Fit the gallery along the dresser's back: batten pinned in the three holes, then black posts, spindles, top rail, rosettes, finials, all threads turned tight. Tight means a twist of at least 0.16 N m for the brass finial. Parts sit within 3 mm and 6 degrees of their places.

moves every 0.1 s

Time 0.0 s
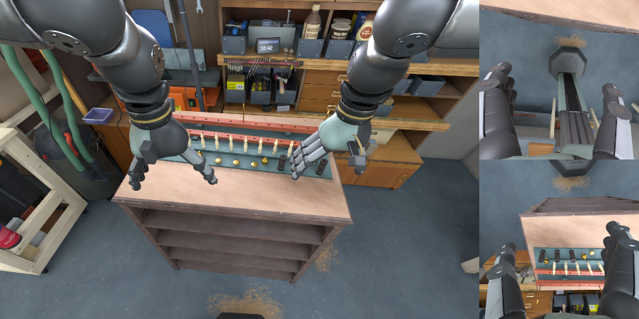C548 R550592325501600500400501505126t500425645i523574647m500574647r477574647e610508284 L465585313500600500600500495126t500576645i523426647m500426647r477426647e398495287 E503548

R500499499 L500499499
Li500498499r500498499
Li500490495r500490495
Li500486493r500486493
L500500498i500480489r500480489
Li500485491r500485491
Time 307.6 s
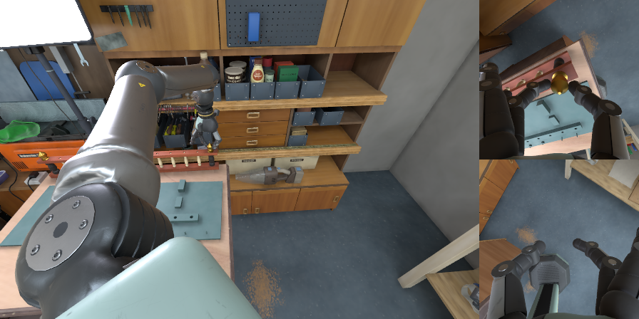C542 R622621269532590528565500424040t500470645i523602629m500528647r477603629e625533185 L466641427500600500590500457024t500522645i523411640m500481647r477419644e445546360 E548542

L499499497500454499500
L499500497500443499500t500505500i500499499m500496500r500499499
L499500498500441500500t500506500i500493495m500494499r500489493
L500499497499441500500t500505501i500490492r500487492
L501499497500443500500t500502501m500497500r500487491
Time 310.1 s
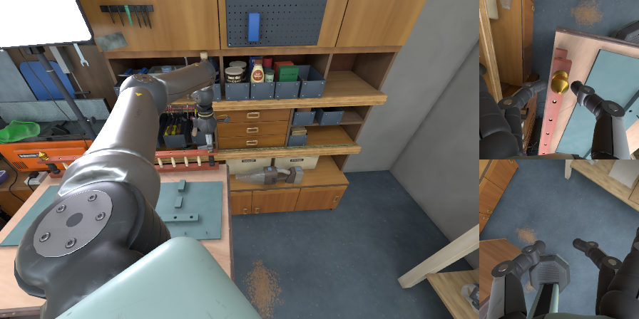C542 R622621269532590528565500424040t500470645i523602629m500528647r477603629e625533185 L466641428500600500528500404034t500527645i523398629m500475646r477398629e445553360 E548542

L500499497500441500500
L500499497500445500500e503501502
L499499497500465500500
hold
hold
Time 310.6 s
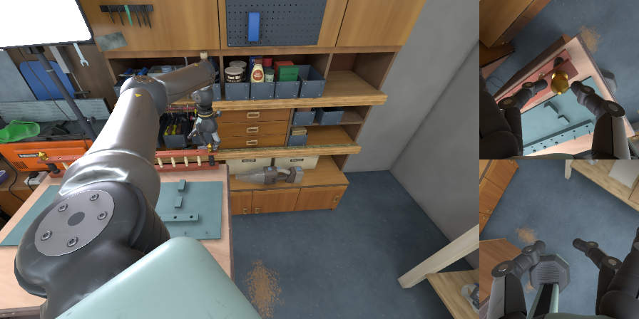C542 R622621269532590528565500424040t500470645i523602629m500528647r477603629e625533185 L466641427500600500580500440034t500527645i523398629m500475646r477398629e445554360 E548542

hold
hold
hold
L500500498
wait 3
Lt500496500m500503500
Lt500495500m500505500
L500499498500501500500t500495500
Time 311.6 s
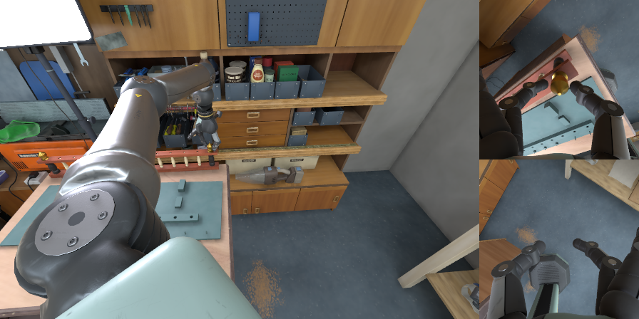C542 R622621269532590528565500424040t500470645i523602629m500528647r477603629e625533185 L466641428500600500579500439029t500524645i523398629m500477646r477398629e445554360 E548542

Lt500495500m500505500
L500499498500501500500t500498500m500505500
L500498498500505500500t500501500m500505500
L499498498501525500500t500489496i500502502m500515494r500502502
L500499498501547500500t500478491i500506505m500529485r500506505
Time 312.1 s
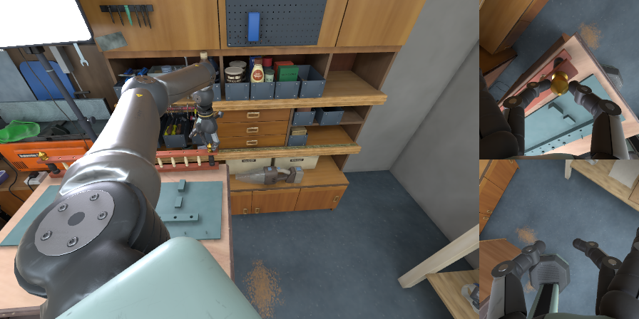C542 R622621269532590528565500424040t500470645i523602629m500528647r477603629e625533185 L466641428500600499574500433024t500523645i523398629m500481647r477398629e444554360 E548542

L500498498500557500500t500470485m500539476r500506505
L500498499500558500500t500471486i500506505r500506505
L500497499501558500500t500471486i500506505m500539477r500506505
L500497498501559500500i500507505r500507505
L500497498500558500500i500506504m500539476r500507505e506493502
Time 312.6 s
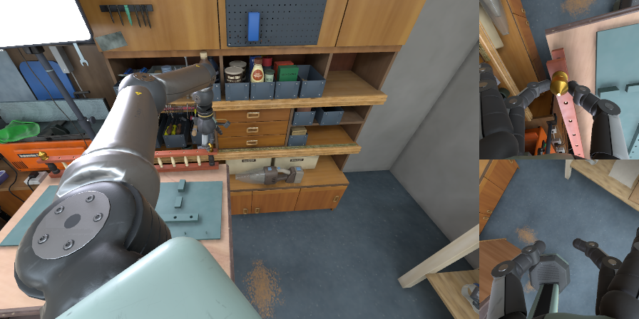C542 R622621269532590528565500424040t500470645i523602629m500528647r477603629e625533185 L466642428500600500467500406020t500520644i523407637m500482646r477407637e444552360 E548542

L500497498500558500500i500504503r500506504
L500497498501558501500i500505503r500506504
L501497498501559501500
L500497498500558500500i500502501
L500497498500559500500i500502501r500501500
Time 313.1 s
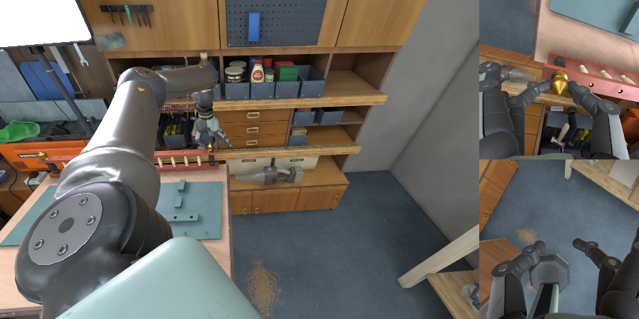C542 R622621269532590528565500424040t500470645i523602629m500528647r477603629e625533185 L466642428500600500401500487020t500520644i523414642m500482646r477415642e445549360 E548542

L500496498501558501500
L500497497501559501500
L500497497500558500500i500503501r500503501
L500496497500558501500r500504502e504502502
L500496498501558501500i500503501r500505502e504503501
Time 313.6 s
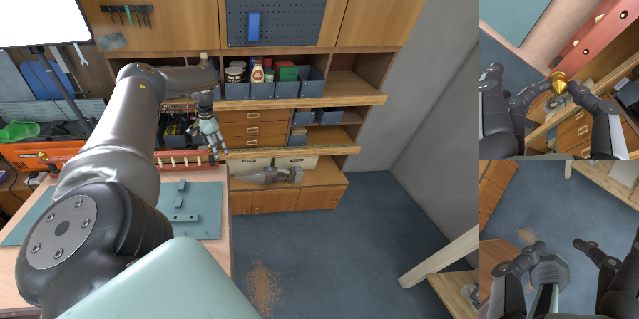C542 R622621269532590528565500424040t500470645i523602629m500528647r477603629e625533185 L466642427500600499443501582020t500520644i523418643m500482646r477418643e445548360 E548542

L500497498501559500500i500504502r500504502e504500500
L500497498501559500500e503502501
L500496498501559501500
L499497498501559500500
L500498498501558500500e504501500
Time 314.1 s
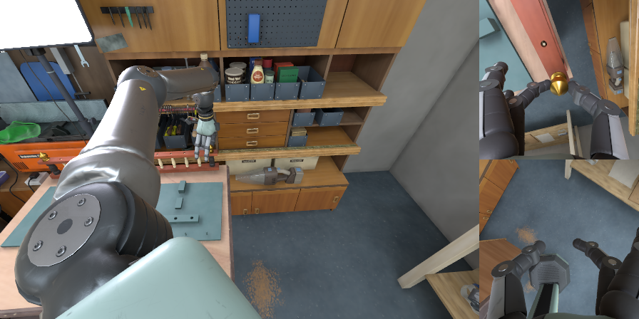C542 R622622269532590528565500424040t500470645i523602629m500528647r477603629e626533185 L466644427500600499547500588020t500520644i523422645m500482646r477422645e445548360 E548542

L499497498501559500500
L499497498501559500500e502504501
L499497499501558500500
L499498498501558500500
L500497498501559501500
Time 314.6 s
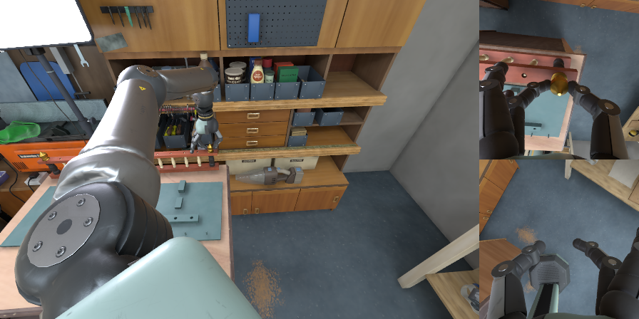C542 R622622269532590528565500424040t500470645i523602629m500528647r477603629e626533185 L466643427500600500600500499020t500520644i523422645m500482646r477422645e445548359 E548542

L499496498501555501500
L499496498500535500500
hold
hold
hold
Lt500485495m500522491
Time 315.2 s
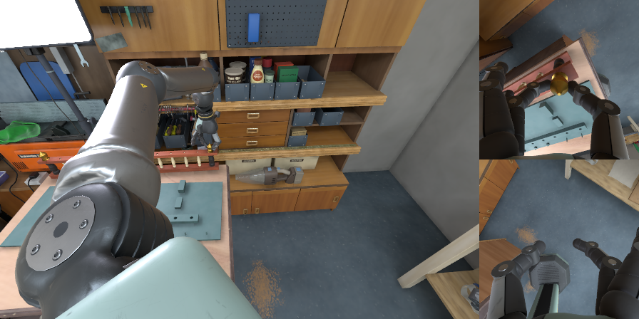C542 R622622269532590528565500424040t500470645i523602629m500528647r477603629e625533185 L466643427500600499586499448020t500520644i523422645m500482646r477422645e446546359 E548542

Lt500499500m500501500
L500497497500499500500t500501500m500499500
L500497497500494500500
L500498498500475500500t500500499m500500499
L499499498500454500500t500500499
L499500497500443500500t500503500m500496500
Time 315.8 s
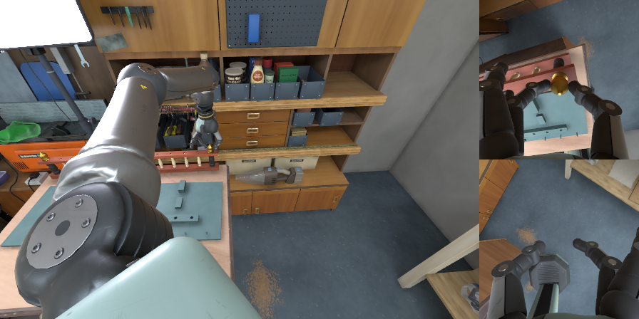C542 R622622269532590528565500424040t500470645i523602629m500528647r477603629e625533186 L466643428500600499599500484025t500523645i523422645m500480646r477422645e446548360 E548542

L500500498500442500500t500504499m500495500
L500499498500441499500m500497500
L500499497500441499500t500501500i500488494m500498500r500488494
L500499497500442500500i500482489r500486492
L501499497500441500500t500500501i500483489r500486492
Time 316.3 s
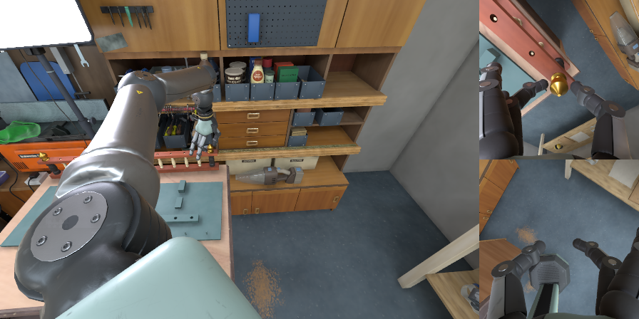C542 R622622269532590528565500424040t500470645i523602629m500528647r477603629e626533185 L466643428500600500560500580032t500526644i523412640m500476646r477413641e444552360 E548542

L501499497500441500500i500487490r500489492
L500499498500442500500m500499500r500490492
L500499498500442500500i500495496r500492493
L500499498499442499500e507502501
L500498498500441499500e504497500
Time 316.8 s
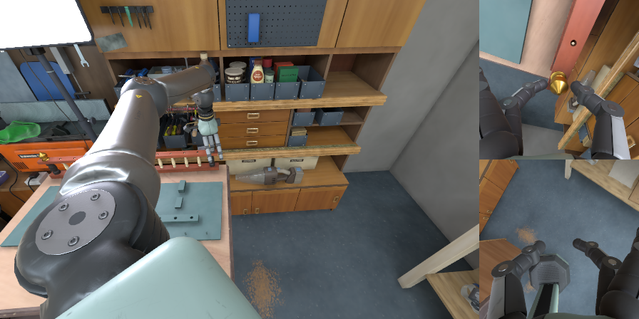C542 R622621269532590528565500424040t500470645i523602629m500528647r477603629e625533185 L466643428500600500456500590033t500526645i523398630m500475646r477399630e445554360 E548542

L500497498500441500500
L500498497500442500500e505501500
L500499498500442500500
L500499499500441499500e505500500
L499500498500441500500
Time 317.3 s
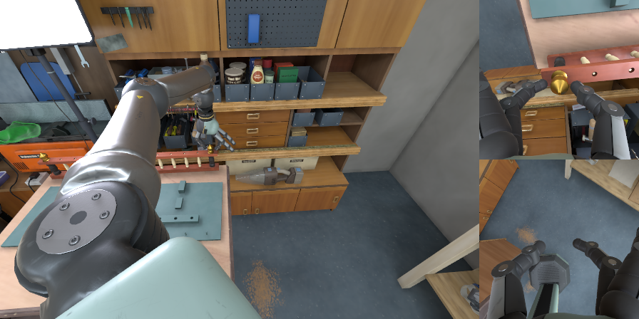C542 R622622269532590528565500424040t500470645i523602629m500528647r477603629e626534186 L466643428500600500401500513033t500526645i523398630m500475646r477398629e445555360 E548542

L500497498500442500500e504499501
L500498497500443499500
L500498498500442499500i500500499e504502501
L499498498500441500500e506499501
L499499498500442500500i500499499
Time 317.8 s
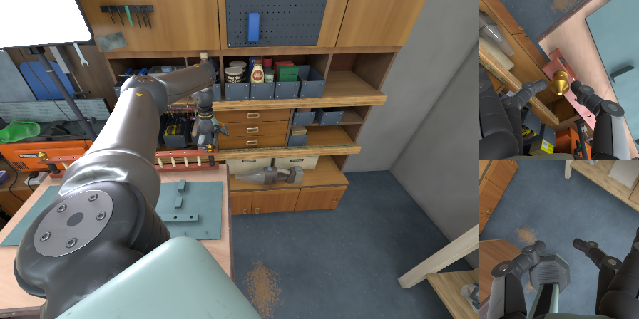C542 R622621269532590528565500424040t500470645i523602629m500528647r477603629e625533185 L466642428500600500453500412033t500526645i523400631m500475646r477398629e445553360 E548542

L500499498500441500500e505501502
L499499497500442500500i500497498
L500498497500442499500i500497497
L499499497500442499500i500498498
L500499497500445500500
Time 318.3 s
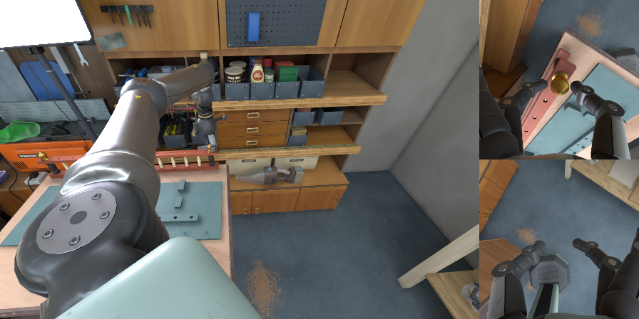C542 R622621269532590528565500424040t500470645i523602629m500528647r477603629e625533185 L466642428500600500557500418033t500526645i523398629m500475646r477398629e444555360 E548542

L500499497500466500500
hold
L500499498500498500500
L500499498500500500500e506498501
Le505498500
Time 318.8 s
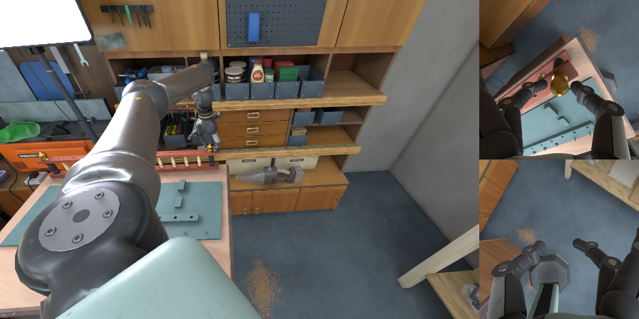C542 R622621269532590528565500424040t500470645i523602629m500528647r477603629e625533185 L466642428500600500579500439033t500526645i523397629m500475646r477398629e445556360 E548542

hold
hold
L499498498t500498500m500501500
L499498498500501500500t500495500m500504500
Lt500495500
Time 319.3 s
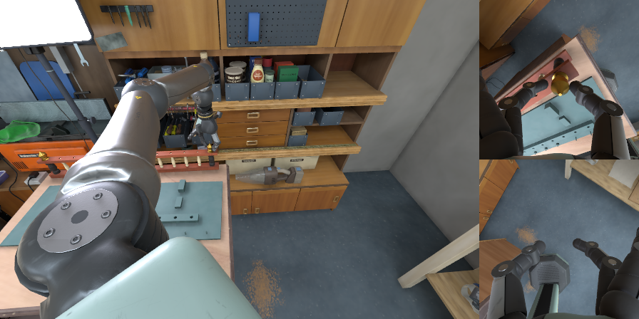C542 R622621269532590528565500424040t500470645i523602629m500528647r477603629e625533185 L466642428500600500579500438029t500524645i523397629m500477646r477398629e445555360 E548542

L500498498500501500500t500495500m500504500
L500498498500501500500t500501500m500504500
L500498498500505500500t500501500m500504501
L500499498501525500500m500504500
L500499498501547500500t500494498i500501500m500507498
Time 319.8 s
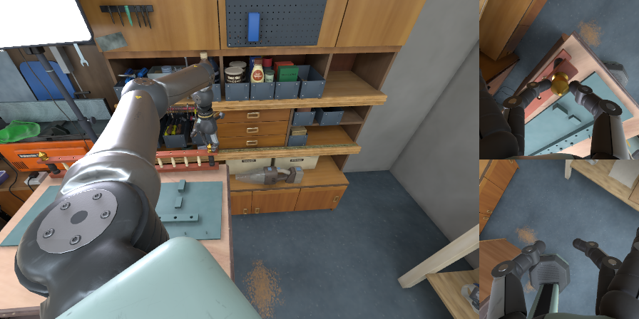C542 R622621269532590528565500424040t500470645i523602629m500528647r477603629e625533185 L466642428500600500568500426025t500524645i523397629m500481647r477398629e445555360 E548542

L500498498501557500500t500482494i500505504m500522490r500504503
L501497498500559500500t500473488i500506505m500535480r500506505e507493502
L500497498500558501500t500471486i500506505m500538476r500506505
L500497499501558500500t500471486i500506505m500539476r500506505
L500497498501559500500i500507505r500507505
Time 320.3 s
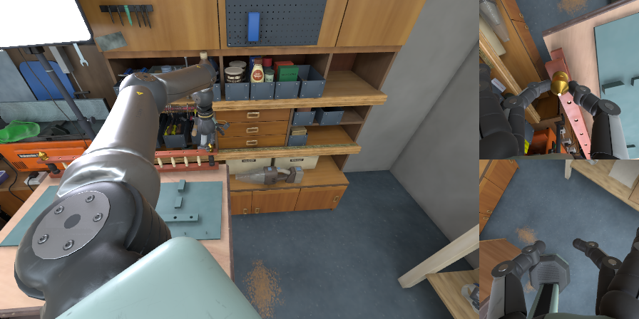C542 R622621269532590528565500424040t500470645i523602629m500528647r477603629e625533185 L466642428500600500457500410019t500520644i523406636m500483646r477405635e445552360 E548542

L500497498501558500500i500507504r500507504
L500497498500559500500i500507504r500507504
L500497498500558501500i500507504r500507504e508493502
L500496498501559501500i500507504r500506503
L500496497501559501500i500506503r500506503
